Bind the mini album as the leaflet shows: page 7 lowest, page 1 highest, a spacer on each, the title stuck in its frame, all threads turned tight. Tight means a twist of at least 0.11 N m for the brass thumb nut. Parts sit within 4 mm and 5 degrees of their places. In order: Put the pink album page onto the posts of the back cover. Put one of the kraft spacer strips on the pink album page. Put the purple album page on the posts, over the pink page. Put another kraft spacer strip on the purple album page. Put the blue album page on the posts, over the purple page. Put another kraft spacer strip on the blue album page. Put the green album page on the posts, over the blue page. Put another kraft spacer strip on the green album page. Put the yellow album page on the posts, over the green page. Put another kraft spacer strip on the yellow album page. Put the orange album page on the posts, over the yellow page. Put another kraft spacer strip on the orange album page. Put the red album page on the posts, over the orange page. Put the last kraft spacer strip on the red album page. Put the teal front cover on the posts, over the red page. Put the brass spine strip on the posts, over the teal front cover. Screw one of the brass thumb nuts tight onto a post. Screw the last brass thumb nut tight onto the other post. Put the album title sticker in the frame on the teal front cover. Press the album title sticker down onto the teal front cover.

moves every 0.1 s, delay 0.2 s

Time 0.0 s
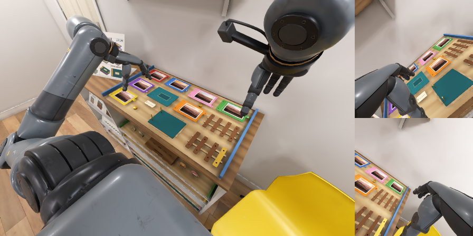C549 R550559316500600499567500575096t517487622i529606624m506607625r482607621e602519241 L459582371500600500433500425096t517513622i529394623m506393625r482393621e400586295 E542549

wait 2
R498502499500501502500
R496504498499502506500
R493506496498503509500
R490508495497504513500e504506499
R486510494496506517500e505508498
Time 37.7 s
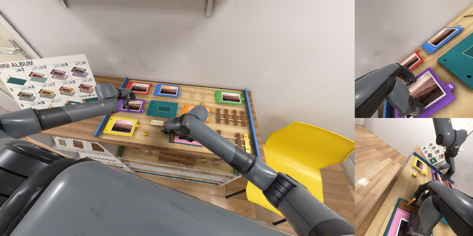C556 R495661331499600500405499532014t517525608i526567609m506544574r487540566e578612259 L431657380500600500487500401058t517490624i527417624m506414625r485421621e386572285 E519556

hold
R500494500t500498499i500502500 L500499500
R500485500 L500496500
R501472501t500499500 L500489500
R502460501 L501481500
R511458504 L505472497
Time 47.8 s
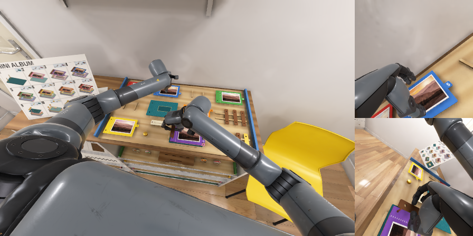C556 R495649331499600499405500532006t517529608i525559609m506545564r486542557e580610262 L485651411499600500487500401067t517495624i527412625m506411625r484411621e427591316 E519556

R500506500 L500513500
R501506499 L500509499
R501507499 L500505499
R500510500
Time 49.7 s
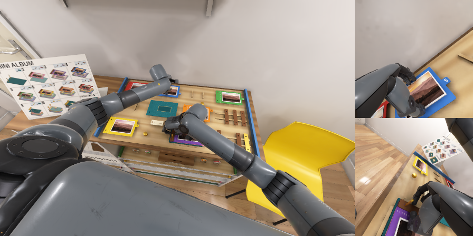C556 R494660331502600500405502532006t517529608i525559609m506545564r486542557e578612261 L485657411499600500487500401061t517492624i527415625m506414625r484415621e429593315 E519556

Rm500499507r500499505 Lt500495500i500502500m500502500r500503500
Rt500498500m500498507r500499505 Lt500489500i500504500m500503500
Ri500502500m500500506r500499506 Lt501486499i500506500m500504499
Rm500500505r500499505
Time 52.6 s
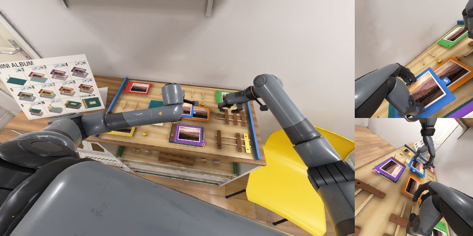C556 R568646356500600499405500531016t517524608i526569609m506543574r487540567e600594264 L505640358499600500487500401057t516490624i527417625m506414625r485421621e416598303 E519556

R499511499 L516501455e512514493
R499505499 L513505464e511512494
R500502500 L510508475
L506508487
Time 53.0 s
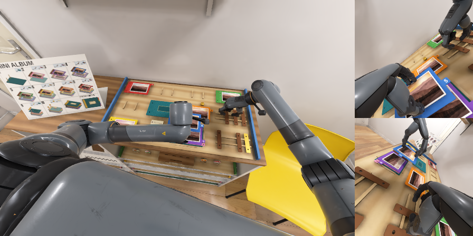C556 R570654357500600500405500531016t517524608i526569609m506543574r487540567e598596265 L512640338499600500487500401057t516490624i527417625m506414625r485421621e420603300 E519556

L501508496
hold
L500502500
hold
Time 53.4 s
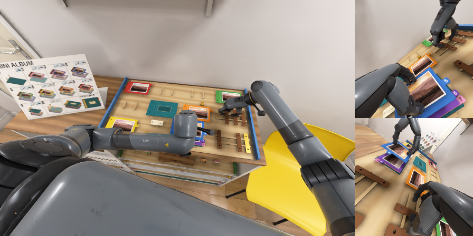C556 R570655357500600500405500531016t517524608i526569609m506543574r487540567e597596265 L515643331499600500487500401057t516490624i527417625m506414625r485421621e422606299 E519556

hold
hold
hold
R500510500 L499502499
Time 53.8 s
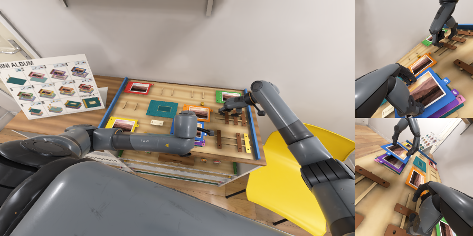C556 R570655357500600500405500531016t517524608i526569609m506543574r487540567e597596265 L515644331499600500487500401057t516490624i527417625m506414625r485421621e422606299 E519556

R500518500 L499505499500500499500
R500516500 L500506500
R500509500 L500506500
R500504500 L500506499
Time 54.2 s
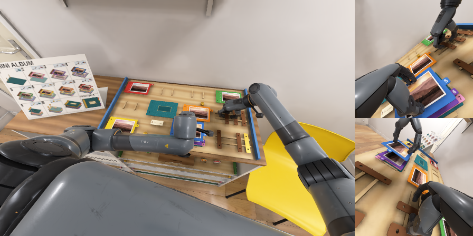C556 R570660357500600500405500531016t517524608i526569609m506543574r487540567e596597266 L515645331500600500487500401057t516490624i527417625m506414625r485421621e421606298 E519556

L500507499
L500508500
L500508500
R500500500 L500509500
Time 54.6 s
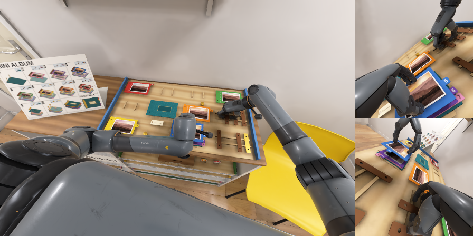C556 R570661357500600500405500531016t517524608i526569609m506543574r487540567e595597266 L515648331500600500487500401057t516490624i527417625m506414625r485421621e421607297 E519556

L500509500
L500509500
L500509500
L500507500
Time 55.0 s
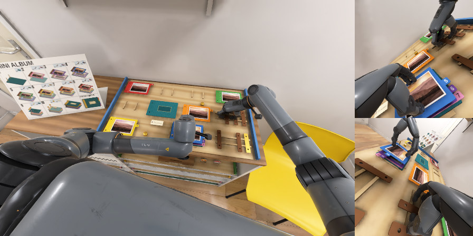C556 R570661357500600500405500531016t517524608i526569609m506543574r487540567e595597266 L515652331500600500487500401057t516490624i527417625m506414625r485421621e421608296 E519556

L500504499
hold
L500500500
hold
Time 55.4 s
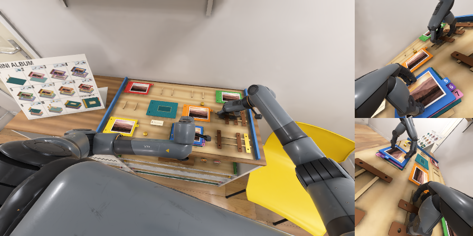C556 R570661357500600500405500531016t517524608i526569609m506543574r487540567e595597266 L515655331500600500487500401057t516490624i527417625m506414625r485421621e421608295 E519556

hold
Rt501503500i500497500
Rt500505500i499495500 Lt501492500i500504500m500503500r500498500
Lt501500500i500499500m500501500r499494500
Rt500503500i500495500 Lt501505500i500495500m500498500r499491500
Ri499495500 Lt500506500i501494500
Rt500501500i499495500
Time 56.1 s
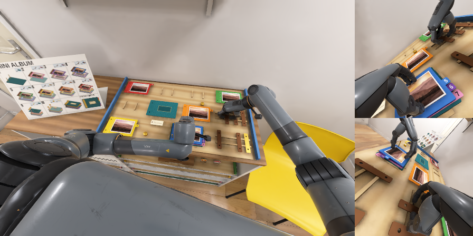C556 R570661357500600500405500531010t517528608i526565609m506543574r487540567e595597266 L515654331500600500487500401058t516489624i527417625m506414625r484419621e421608295 E519556

Rt500502500i499495500 Li500498500
Rt500503500i499495500
Rt500499499i500499499
Rt501503498i500497498m500500499r500500499
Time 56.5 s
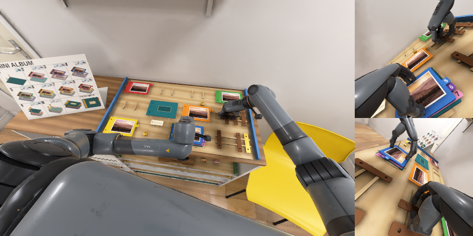C556 R570661357500600500405500531006t517529608i525560609m506543574r487540567e595597266 L515654331500600500487500401067t517495624i527411625m506412625r484412621e421608295 E519556

Rt501506497i500494496m500500497r500500497
Rt501508497
Rt501509497i499492496m500500497r500500497
Rm500500497r500500497
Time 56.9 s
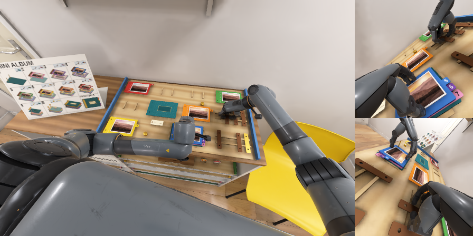C556 R570661357500600500405500531006t517529608i525559609m506543573r487540566e595597266 L515654331500600500487500401067t517495624i527411625m506412625r484412621e421608295 E519556

Rm500500497r500500497
Rm500500497r500500497
hold
Rm500500497r500500497
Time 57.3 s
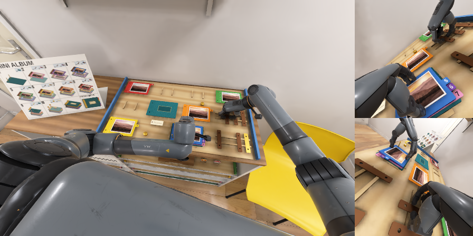C556 R570661357500600500405500531006t517529608i525559609m506543569r487540562e595597266 L515654331500600500487500401067t517495624i527411625m506412625r484412621e421608296 E519556

hold
R500498500 L500493500e499497504
R500495500m500501498r500501499 L499482500e499495506
R500488500 L491471501e492492504
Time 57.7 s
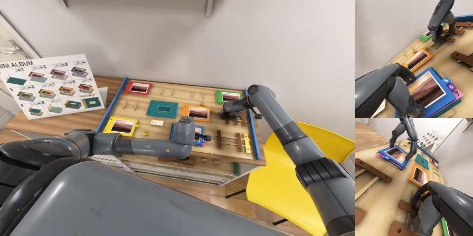C556 R570661357500600500405500531006t517529608i525559609m506543566r487540558e595597266 L515654331500600500487500401067t517495624i527411625m506412625r484412621e421608296 E519556

R500480499 L479464502e481487502
R492470497m500501499r500501499 L465471504e468481495
R481464494 L453485506e456474486
R468470490 L447495506e451467480
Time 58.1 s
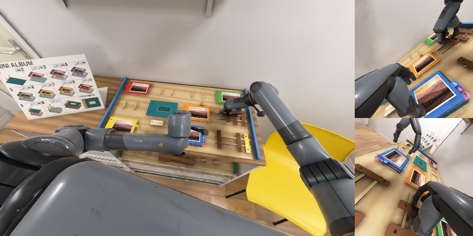C556 R570655356500600500405500531006t517529608i525559609m506544564r487541558e597596265 L508641332500600500487500401067t517495624i527411625m506412625r484412621e417604297 E519556

R458485485 L446500506e452461477
R452496483 L446501507e455454475
R451499483 L447500508e460446476
R451500484 L447500507e467437478
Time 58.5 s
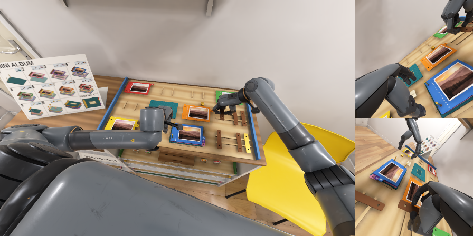C556 R555644352500600500405500531006t517529608i525559609m506545564r487542557e600597262 L486640335500600500487500401067t517495624i527411625m506412625r484412621e397591289 E519556

R451501483 L447500507e476428482
R456500485 L452500506
R464500488500501500500 L461500505
R470500490 L468500505
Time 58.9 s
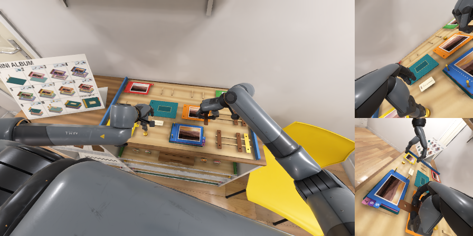C556 R534644344500600500405500531006t517529608i525559609m506545564r487542557e596602260 L463639338500600500487500401067t517495624i527411625m506412625r484412621e382563280 E519556

R471500490 L469500505e524426519
R466500489 L464501505
R461501487 L457500507
R456501485 L452504507
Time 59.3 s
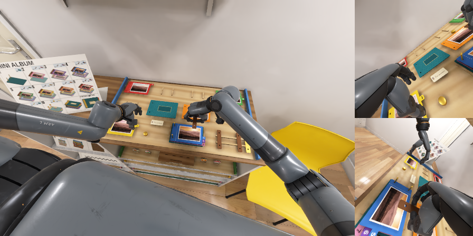C556 R520644340500600500405501532006t517529608i525559609m506545564r487542557e591605260 L448640340500600500487500401067t517495624i527411625m506412625r484412621e386534282 E519556

R452501483 L450510506
R458503485500500499500 L462518503
R470506490 L481523501
R485508495 L495520501
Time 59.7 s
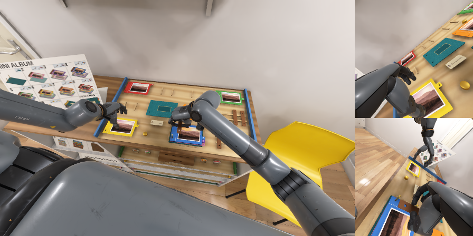C556 R501645333500600499405501532006t517529608i525559609m506545564r487542557e583609262 L428643343500600500487500401067t517495624i527411625m506412625r484412621e392520283 E519556

R496508498 L500512501
R500506499 L501505500500500501500
hold
L501500500
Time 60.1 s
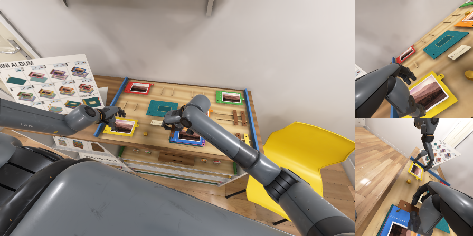C556 R495648331501600499405501532006t517529608i525559609m506545564r487542557e579610262 L425650342500600500487500401067t517495624i527411625m506412625r484412621e387529282 E519556

R500500500
hold
hold
R501500500
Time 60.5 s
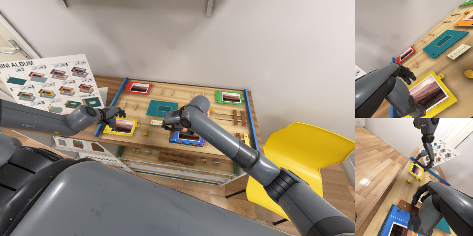C556 R495648331501600499405501532006t517529608i525559609m506545564r487542557e579610262 L425650343499600500487500401067t517495624i527411625m506412625r484412621e387529282 E519556

L500500499
hold
hold
R500500500501501500500
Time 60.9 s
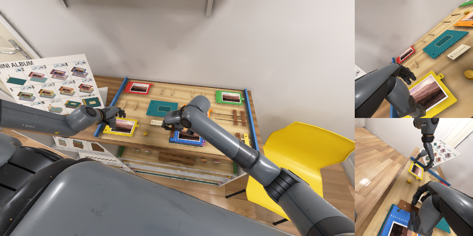C556 R495648331501600499405501532006t517529608i525559609m506545564r487542557e579610262 L425650343499600500487500401067t517495624i527411625m506412625r484412621e387529282 E519556

R499500501
R499501500501501499500
R500501500
R500502500
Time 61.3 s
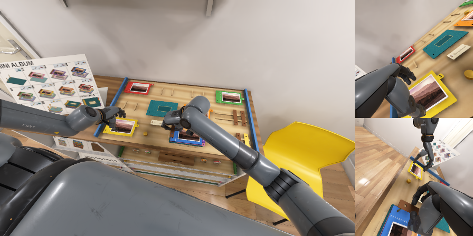C556 R494648331501600500406501533006t517529608i525559609m506545564r487542557e579610262 L425650343499600500487500401067t517495624i527411625m506412625r484412621e387529282 E519556

R500503500
R500504500
R500505500
R500506500
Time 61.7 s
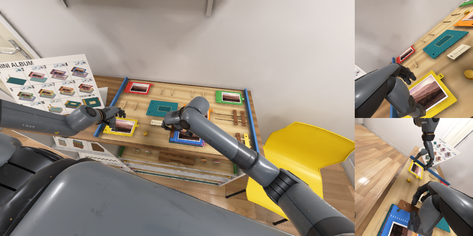C556 R494650331502600501406502533006t517529608i525559609m506545564r487542557e578611262 L425650343499600500487500401067t517495624i527411625m506412625r484412621e387529282 E519556

R500507500
R500509500
R501512499
R501518499
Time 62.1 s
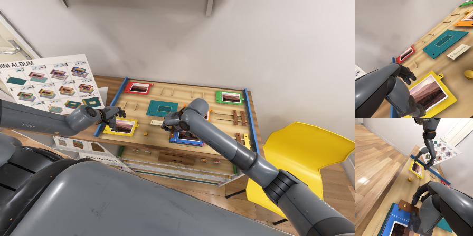C556 R494652331502600501406501533007t517529608i525559609m506545564r487542557e578611261 L425650343499600500487500401067t517495624i527411625m506412625r484412621e387529282 E519556

R501522500
R499517502t502507498i500495499r500501500
R499505500
R501501499t502509496i500495499
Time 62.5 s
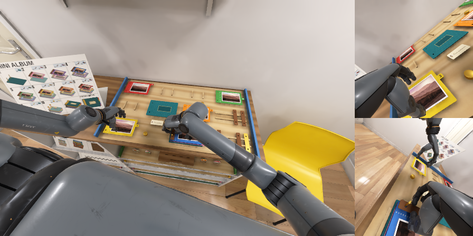C556 R495658331502600500406502533005t516529608i525557607m506545564r487542557e578612260 L425650342499600500487500401067t517495624i527411625m506412625r484412621e387530282 E519556

R501501499
hold
hold
Rt502506497i500496498
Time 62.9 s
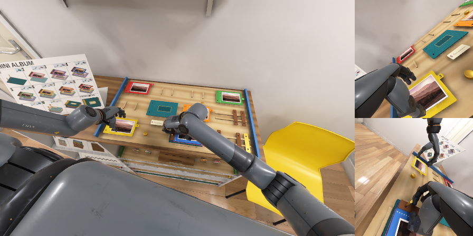C556 R494658331502600501406501533006t516529608i525557609m506545564r486543557e577612260 L425650343499600500487500401067t517495624i527411625m506412625r484412621e387529282 E519556

Rt500501500i500499500
Rt500499500i500501500
Rt500498500i500502500
Rt500497500i500502500
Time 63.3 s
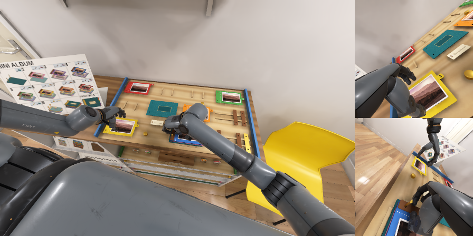C556 R494658331502600501406502533006t516529608i525557609m506545564r486543557e577612260 L425650343499600500487500401067t517495624i527411625m506412625r484412621e387529282 E519556

Rt500497500i500503500
Rt501494500i501508500m500499503r500499503
Rt501496500i501508500m500500506r500499505
Rt501498499m500500506r500499505
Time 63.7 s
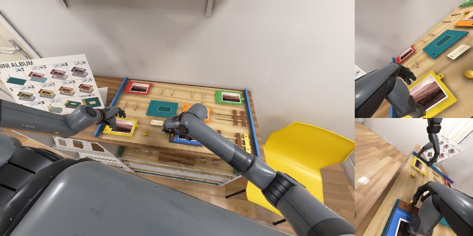C556 R494659331502600501406502533010t516526608i525560609m506545564r486543557e577612260 L425650343499600500487500401067t517495624i527411625m506412625r484412621e387529282 E519556

Rt500501499m500500506r500499505
R500498500t500502499m500499505r500499505
R500492500t500502500m500499504r500499504
R500485500
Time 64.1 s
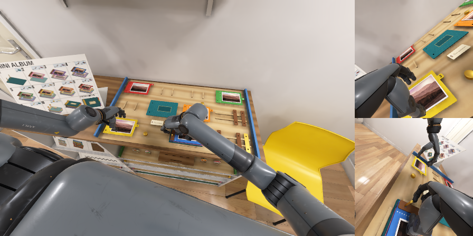C556 R494659331502600501406502533016t517524607i526568609m506545571r487541563e577612260 L425650343499600500487500401067t517495624i527411625m506412625r484412621e387529282 E519556

R500476500m500500502
R500468500m500500501r500500501
R500466500
R500472500
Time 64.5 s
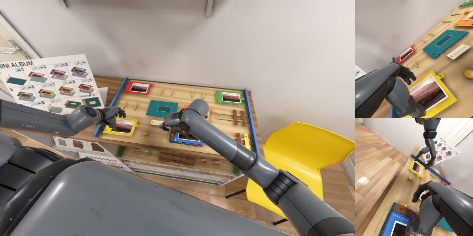C556 R494650331502600501406501533014t517525608i526568609m506544575r487541566e578611261 L425650343499600500487500401067t517495624i527411625m506412625r484412621e387529282 E519556

R500485500
hold
hold
hold
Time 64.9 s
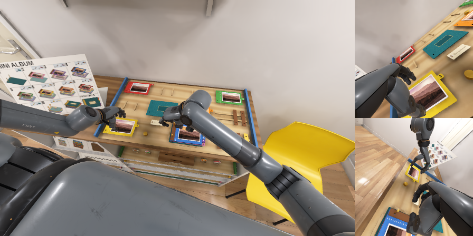C556 R494641331502600501406502533014t517525608i526568609m506544575r487541567e579609264 L425650343499600500487500401067t517495624i527411625m506412625r484412621e387529282 E519556

Rt500498502i500503504m500500502
Rt500490511i501513513m500503518r500498509
Rt500477516i502527516m500523540r500507534
Rt500469512i503531510m500545544r498533552
Rt500472504i502525501m500554532r496560544
Ri501512498m500542512r495555522
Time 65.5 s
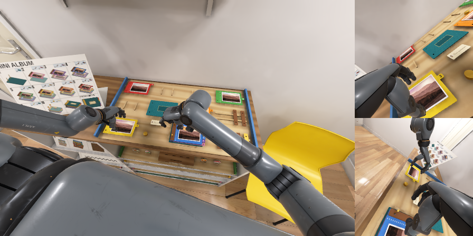C556 R494641331502600501406502533043t517510621i527588625m506553604r487540588e579609264 L425650343499600500487500401067t517495624i527411625m506412625r484412621e387529282 E519556

Rm500524502
Rt500497499m500511499r499515498
Rr499509499
hold
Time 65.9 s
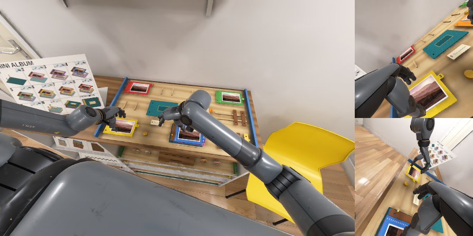C556 R494641331502600501406502533096t517488622i529606623m506604625r483599622e579609264 L425650343499600500487500401067t517495624i527411625m506412625r484412621e387529282 E519556

hold
R508497506500504500500t500510502i499492501m500497500r500497500
R518494513500508500500t500516502i499487501m500491500r501491500
R530496521500513501500t500516502i499485501m500488500r501489500
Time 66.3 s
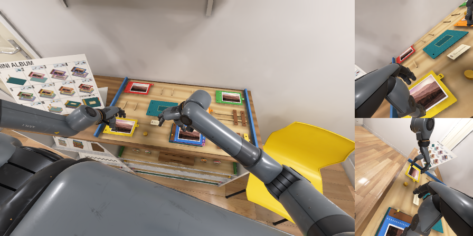C556 R495641331502600501406502534096t517488622i529606623m506607625r482607621e579609264 L425650343499600500487500401067t517495624i527411625m506412625r484412621e387529282 E519556

R539498527500517501500t500506500i499494500m500488500r501489499
R544499530500518500500t500504500i499495500m500489500r501490500
R544500531500518500500t500508500i500495500m500499500
R543500531500518500500t500502500i500498500m500499500r500498500
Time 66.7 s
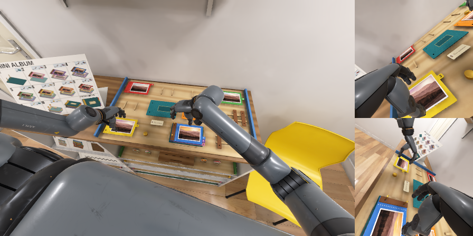C556 R508639341501600500415501553073t517503624i528591625m506594625r483594621e583608262 L425650343499600500487500401067t517495624i527411625m506412625r484412621e387529282 E519556

R543500531500519500500t500503500i500499500m500499500r500499500
R544500531501519500500t500497500m500496500
R543500530501518500500t500498500r500499500
R543499530501518500500
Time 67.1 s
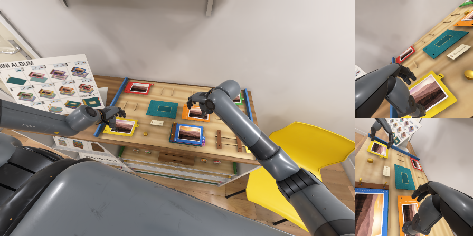C556 R528640355501600499433501574066t517507624i527588625m506591625r484590621e586607262 L425650343499600500487500401067t517495624i527411625m506412625r484412621e387529282 E519556

R543499530501518500500
R543500531500518500500
R543500531500518499500
R542500530501518499500
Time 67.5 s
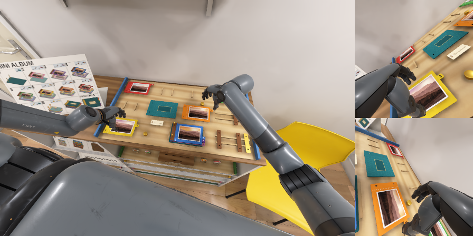C556 R546640368500600499456501590067t517505624i527588625m506589625r484589621e588605264 L425650343499600500487500401067t517495624i527411625m506412625r484412621e387529282 E519556

R542499530501519500500
R543499530501519500500
R543501531501518500500
R541507529501518500500
